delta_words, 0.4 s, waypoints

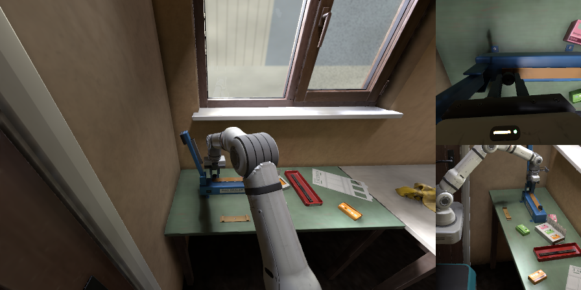R -18 571 619, -1 100 0, 99 1 10, 26. Camera 688, 0 51 86, 100 0 0

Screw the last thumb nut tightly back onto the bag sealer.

R down 5 tipaway 0 close 4
